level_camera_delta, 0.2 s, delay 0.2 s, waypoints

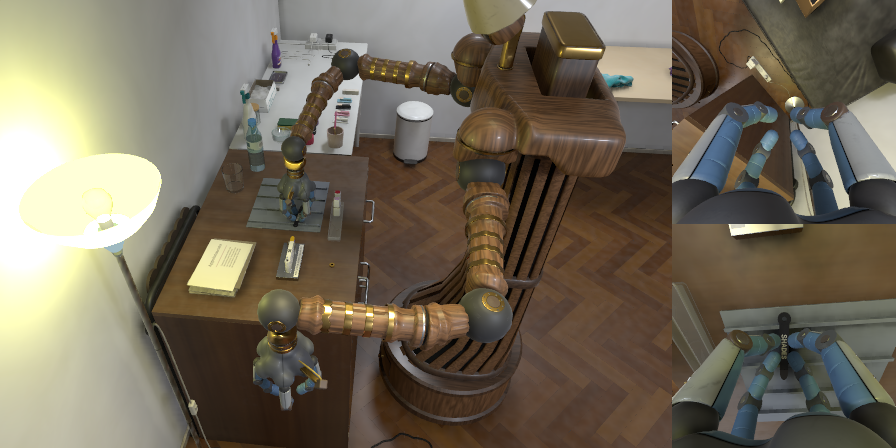R -138 1189 1381, 0 100 0, -57 0 82, 22, tips 0 -20 179, 22 0 179, 0 21 180, -21 0 180. L -109 1044 602, 0 100 0, 3 0 -100, 33, tips 0 26 179, 26 0 179, 0 -26 178, -27 0 179. Base. Camera 2062, 0 67 74, 100 0 0

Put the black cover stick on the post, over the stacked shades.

R500501500500498500486t500506497i492500496m500491495r509500495 L500500500500500500501t500499499i500499500m500500500r500500500 B500500500
